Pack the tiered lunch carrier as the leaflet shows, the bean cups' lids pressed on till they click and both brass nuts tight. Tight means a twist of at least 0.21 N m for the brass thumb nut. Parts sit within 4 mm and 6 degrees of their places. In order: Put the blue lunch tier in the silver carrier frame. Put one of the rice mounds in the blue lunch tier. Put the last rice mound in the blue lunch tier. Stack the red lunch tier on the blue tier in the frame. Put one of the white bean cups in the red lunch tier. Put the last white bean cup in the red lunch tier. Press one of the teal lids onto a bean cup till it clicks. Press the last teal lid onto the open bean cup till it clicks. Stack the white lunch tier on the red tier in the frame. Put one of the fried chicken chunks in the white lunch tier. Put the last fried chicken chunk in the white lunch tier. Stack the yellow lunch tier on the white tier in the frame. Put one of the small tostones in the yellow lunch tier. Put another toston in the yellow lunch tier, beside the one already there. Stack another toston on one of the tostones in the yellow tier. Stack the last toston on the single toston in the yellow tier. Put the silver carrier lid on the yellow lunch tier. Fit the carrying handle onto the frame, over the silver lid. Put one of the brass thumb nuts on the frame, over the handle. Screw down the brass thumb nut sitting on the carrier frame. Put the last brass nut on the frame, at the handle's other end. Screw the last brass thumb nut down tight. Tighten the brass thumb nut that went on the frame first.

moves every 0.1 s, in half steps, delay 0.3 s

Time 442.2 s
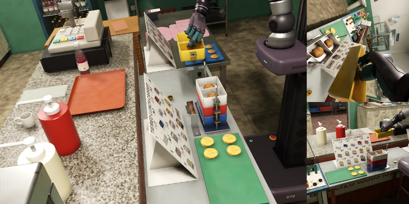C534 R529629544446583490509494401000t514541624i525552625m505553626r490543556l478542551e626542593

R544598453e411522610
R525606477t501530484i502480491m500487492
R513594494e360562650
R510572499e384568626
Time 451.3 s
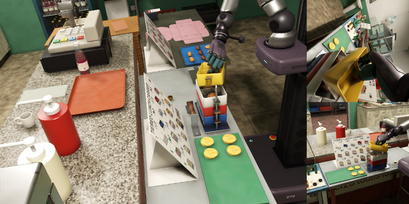C534 R546654525449584484506485401000t521540624i524553625m505549624r490543556l478542551e602561623

R500496497529490496500t491530484i495487494
R500500497531490496500
R500504497530490497500
R501508499527490497500t492529485i497483492
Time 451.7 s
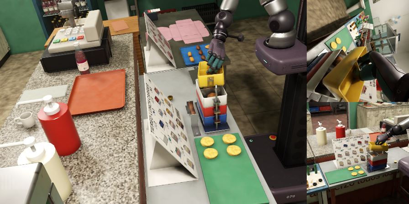C534 R545653525450586488508491401000t520541624i526554626m505550624r490543556l478542551e605554614

R501514501521492497500
R501520501514494498500
R501524501t492530484i495489495
R504528502504498499500
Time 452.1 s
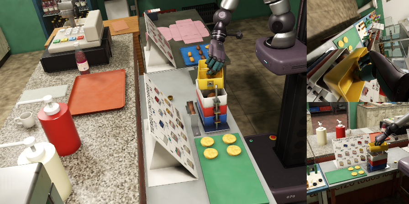C534 R545654524452588500514508401000t518541624i524554626m504550624r490543556l478542551e611545595

R504526502503500500500
R504526502i495486494
R503528503
R500530503
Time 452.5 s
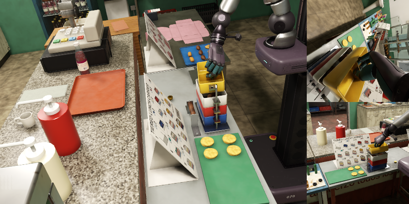C534 R545658525453588504516514402000t517540624i526554625m504550624r490543556l478542551e608545591

R499528501t508533483i494483493m500486492
R500528503
hold
hold
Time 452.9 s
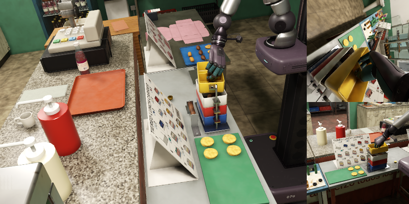C534 R545660524452588505516514402000t511539624i525554625m504549624r490543556l478542551e606546591

hold
Rt504532483i496483491m498485490
hold
hold
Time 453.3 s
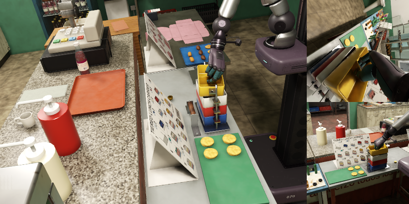C534 R545664525453588505516514402000t514539624i523554626m507550625r490543556l478542551e602548592

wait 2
R503500503497500500500t503532484i498484493
R503502503492502500500
R503504503489504499500
R504506502486504499500
R504506502489502499500t502532484i497485493
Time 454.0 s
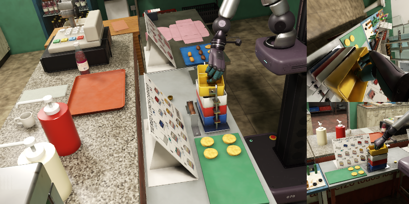C534 R545664525453588505516514402000t513540624i522554625m506550624r490543556l478542551e602548593

R504508502492502500500t501525489i498489495m499488493
Rt500509497i499496499m500496498
R503510500t501499500i500502500m500501500
Rt501497500i500504500m500503500
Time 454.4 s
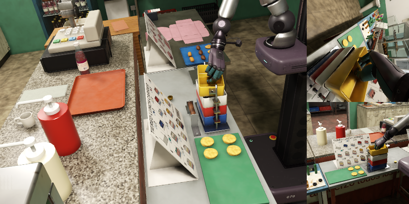C534 R545664525453588500514508401000t513539624i523553625m506550624r490543556l478542551e599551600

R501506501t501496500i500505500m500505500
R501498501t501486499i500515500m500517500r500498503l501498502
Rt502485499r500499503l500499503
Rt502491500i500509500m500511501r500498507l501498506
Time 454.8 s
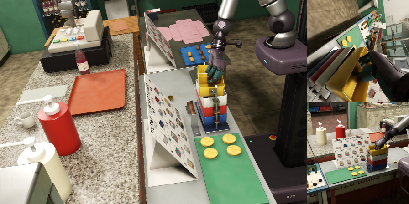C534 R545665525453588499513506401002t513536624i523555625m506552624r490543556l478542551e598553602

Rt501498501r500500504l500499505
Rt500502501r500500502l500500502
Rr500500502l500500502
hold
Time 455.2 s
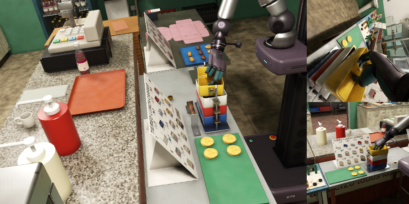C534 R545665525453588499514506401031t515522624i523569625m506568625r490542560l478540554e598553602

hold
R503498500499502499500t500504499i500499500m500498499r500499502l500500501
R503496503497506497500t501514497i500494499m500494498r500499500l500500499
R503496503497508497500t500505499i500498499m500498499r500499501l500500501
R501496504497510497500t501513496i499494498m500494498r500500499l501500499
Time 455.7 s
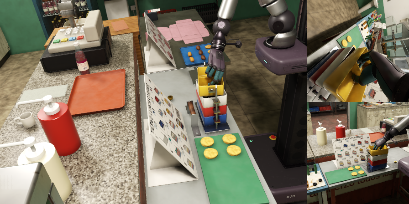C534 R545665525453588499514506401030t515524625i523569625m506569625r490541564l479539558e598553602

R500496503496512496500t500499500i500500501m500500501r500500501l501500501
R500496503496512496500t501508498i500496500m500496499r500501499l500500499
R500496503496512496500t501514495i499493498m499493497r500500497l500500497
R503496503497512497500t499493502i501501500m500502501r500500501l500500501
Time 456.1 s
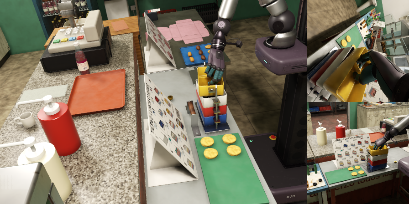C534 R545665525455589499510504401016t515534622i523565624m506565624r490540565l479539559e598552603

R503496503499512496500t499487504
R503498503499512496500t499483505i501505502r500500502l500500502
R500498503497512494500t500494502r500500501l500500501
R500498503496512496500
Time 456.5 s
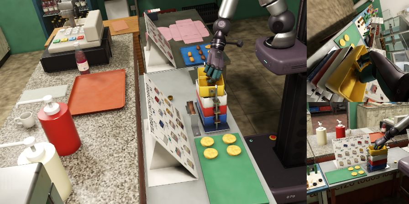C534 R545664525457590500503502400003t516542620i523560623m506559622r490540563l479539557e599552603

R500496503496510496500t500502499
R501496504497510497500t500509499i500495500m500496500
Rt500507499
Rt500505500i500495500m500495500
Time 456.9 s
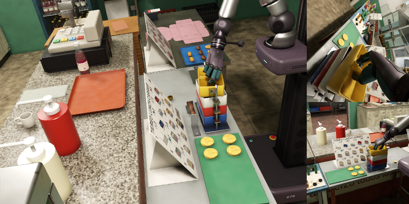C534 R545664526460591502497501400023t515527625i524565625m506565625r490540566l479539560e599551601

R503500500t500503500i500494500m500495500
R504500502t500503500i500499500m500495500
Rt500504500m500499500
R501500501t500504500m500501500
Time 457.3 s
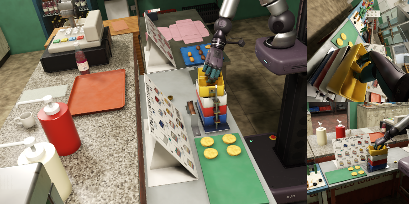C534 R545664526461592503493500400012t515534624i524561626m506561625r490540566l479539560e600551601

R501500501t500504500i500501500
Rt500504500
R504500502t500504500
Rt500507497i499494498m500495498r500500499l500500499
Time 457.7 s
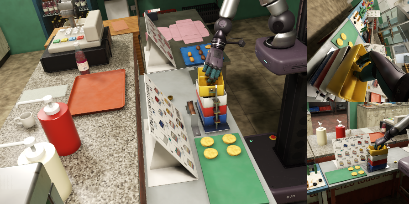C534 R545664526461592503492500400006t515538624i524560626m506559625r490540566l479539560e600551601

Rt500502500i500494500m500495500r499500500l501500500
Rt500499500m499500500
Rt501511496i499497498m499496498r500500499l500500499
R501498501t503525488i498491495m499491494r500500497l500500497
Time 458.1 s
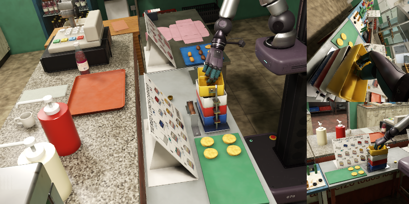C534 R545664526461592503492500400001t515543624i524559625m506559625r490540566l479539560e600551602

R501496501t505534482i497486493m499485492
R501492501t504531483r500500497l501501497
R501486501i497485493r500500497
R503478500i497484493l501501498
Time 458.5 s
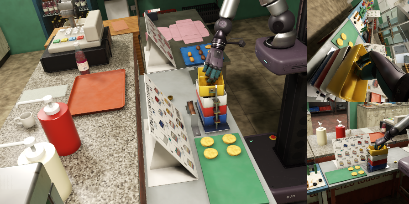C534 R545664526461592503492500400000t515544623i524558625m506557625r490540565l479539558e600551602

R503472500r500500497l500500498
R503464500
R503460500r500501497l500500498
R503458500e550474469
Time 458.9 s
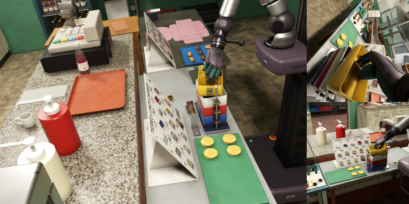C534 R545663526461592503492500400000t515545623i524558625m503557624r490540561l479540555e601550601

R504460499e547478468
R504464499500498500500i496484493r500501499l500501498e540482472
R503472497500494500500e528488483
R503480497500490500500e515496492
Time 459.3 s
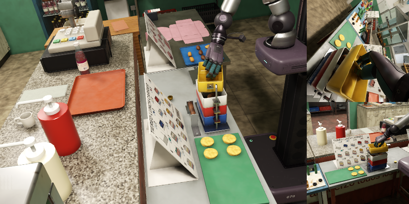C534 R545657526461592503492500400000t515545623i525557625m503557624r490541558l478540553e608547597

R503488500500486500500t503529483r500501499e501502501
R503494500500484500500e494504508
R504498502500482500500
R501500501500484500500
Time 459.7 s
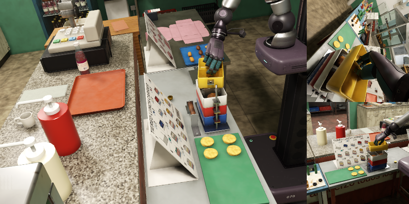C534 R545652525461592502495500400000t515545623i524558625m503556624r490542557l478541551e613544594

R503500503500486500500
R501500501499488501500
hold
Rt502529484i496483492m502485492r499501499
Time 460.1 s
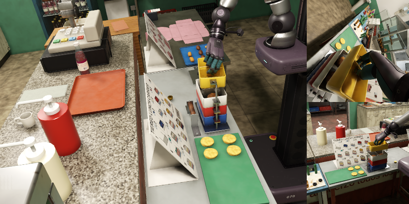C534 R546652525461592499504500400000t515545623i524558625m503557624r490542556l478541551e612545595

hold
hold
Rm500487493
hold
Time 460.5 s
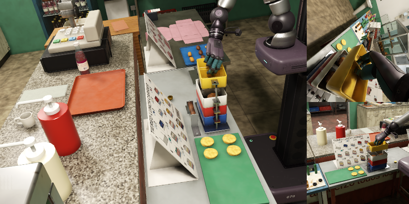C534 R545653525461592496509500400000t515545623i523558625m504557624r490542556l478541551e610546597

hold
R503498503500498500500
R501500504499496499500
R500502506497492500500
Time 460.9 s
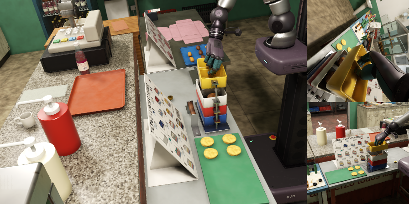C534 R545652525461592496509500400000t515545623i522558625m508557624r490543556l478541551e610546597

R498504507494490500500
R500506508494490500500
R500504508494490500500
R500504506496492501500
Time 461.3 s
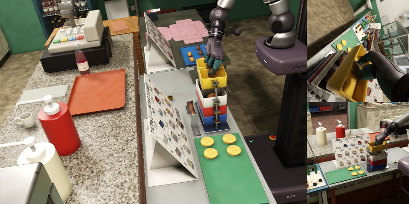C534 R545653525461592495511499401000t515545623i522557625m508557624r490543556l478541551e609546598

R501502504497494500500
hold
hold
hold
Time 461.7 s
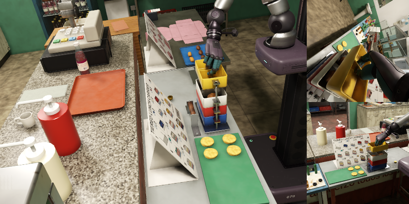C534 R545654526461592490517496401000t515545623i522557625m508557624r490543556l478541551e606549603

R503504500497500500500
R503510500496500501500
R503516500
R504518502
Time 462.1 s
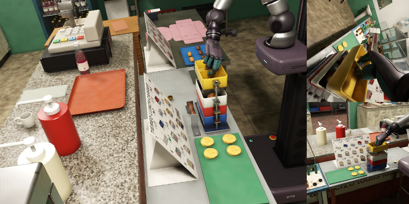C534 R545654526462592489518496402000t515545623i522557625m508557624r490543556l478541551e605550604

R504518502499500501500i499484493m497487493
R504516502
R501512501
hold
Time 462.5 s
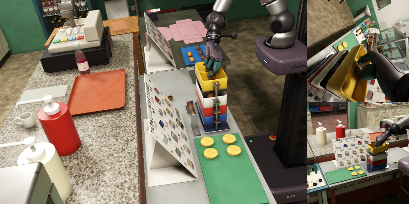C534 R545657526462591487518494402000t515545623i522557625m508557624r490543556l478541551e603552607

hold
hold
hold
R504508502
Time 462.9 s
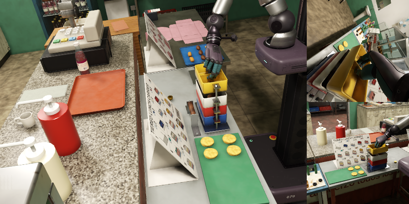C534 R545659526461591487518494402000t515545623i523557625m506557624r490543556l478541551e600554608

R506520500499500501500
R506526500
R506526500t501528484
R504520502
R504512502
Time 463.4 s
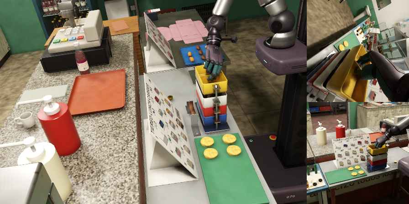C534 R545661526461591487518494402000t515545623i523558625m506557624r490543556l478541551e599555609

R503508503
R504504504
hold
R503500503
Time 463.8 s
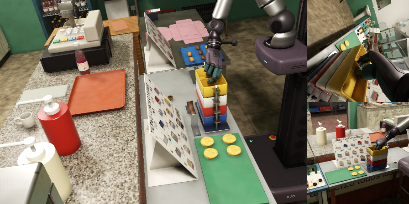C534 R545665526461591487518493402000t515545623i523557625m506557624r490543556l478541551e595558612

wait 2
Rt501515494i499492497m500493497
R503494503t500499500i500499500m500499500
R503482503t500498500i500502500m500502500
R501466501500502500500t500496500i500504500m500504500e535470479
R502434496500506500500t500488500i500509500m500509500r500499502l500499501e566450462
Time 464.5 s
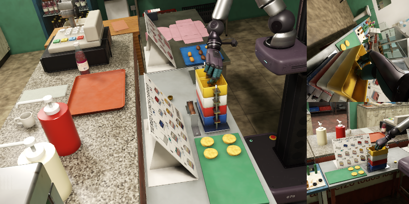C534 R545665526461591487518493402000t515545623i523558625m506557625r490543556l478541551e594559612

R505408488497512500500t500486501i500510500m500509500r501497503l501498505e592436447
R510400472496524498500i500504500m500503500r500498506l500499504e604434436
R513408461493536498500i500498500r500499504
R515430451492544497500l501499504
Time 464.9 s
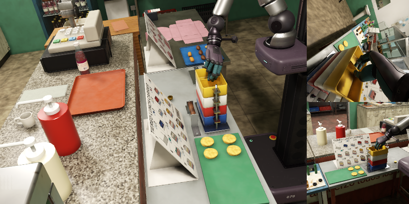C534 R545659526461591487516493402013t515536624i523565625m506564625r490542557l478541551e599555610

R517452447492548497500i500498500r500500502l501499504
R516470446492548497500r500500502l501499504
R516484446492548494500t500494500i500506500m500507500r500500502
R514492453492542494500t500482500i500518500m500518500r500500502
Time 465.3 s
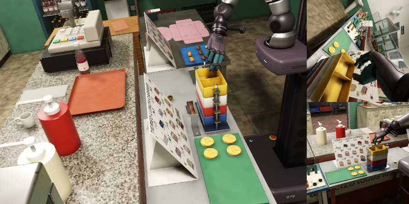C534 R547645520460591492497490401022t515529624i523565625m506565625r490540562l478539557e615545599

R511496461493538495500t500478500i500522500m500522500r500500502
R510498467493532495500r500500502
R507500472496528496500
R507500478496522496500
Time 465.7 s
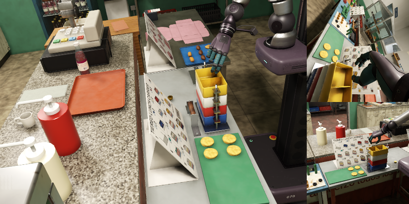C534 R549642511462592498472486405044t515518625i524577625m506577625r490540564l479539560e622542589

R504498480496518498500e521496457
R504496483496516498500e517496466
R505496485496514498500e514498471
R505498485497514497500e507498478
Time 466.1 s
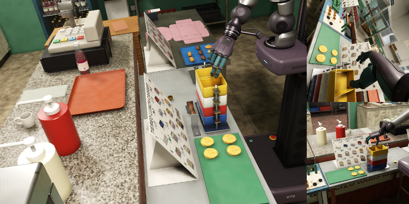C534 R550643507464593501457485411068t514505624i524588625m506588625r490540566l479539560e625540580

R507500481496518496500e500500482
R509504471496528493500
R512508462493538490500
R514514455492544485500
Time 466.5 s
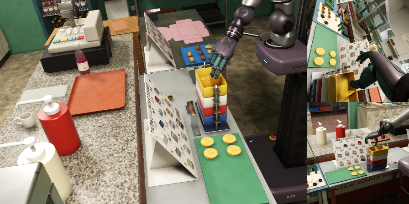C534 R551643504466594502450484415068t514505624i524588625m506588625r490540566l479539560e627540575

R514516453491546484500
R512520451491546484500
R512524451491546484500
R511530452490546482500
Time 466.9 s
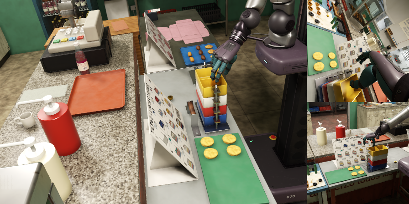C534 R552644498472596505433484428068t514505624i524588625m506588625r490540566l479539560e624541572

R512538454490544482500
R512548454490544482500e444528438
R511564455490544482500e441534429
R511586455490544482500e438544419
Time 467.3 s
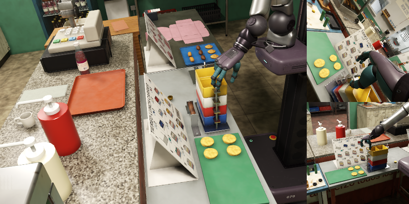C534 R554649490483598506415489448068t514505624i524588625m506588625r490540566l479539560e615543566

R511606461490540482500e435554413
R509624471492530488500
R505634482495520491500
R503640492
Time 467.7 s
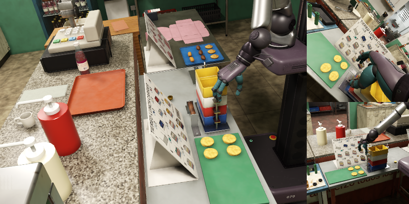C534 R556660482495600503404496471068t514505624i524588625m506588625r490540566l479539560e605548555

R504640499
R504636502
R504620502
R503594503499500501500
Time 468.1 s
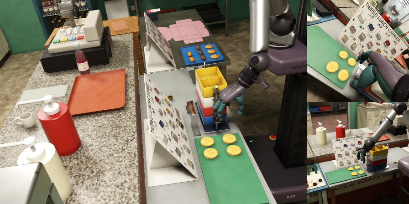C534 R557681478500600501402500482068t514505624i524588625m506588625r490540566l479539560e595558541

R503562503
R503534503
hold
hold
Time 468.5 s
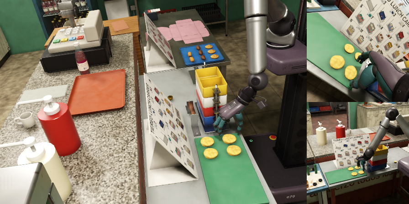C534 R557700478500600500402500482068t514505624i524588625m506588625r490540566l479539560e589570529

hold
hold
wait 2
R500496503
hold
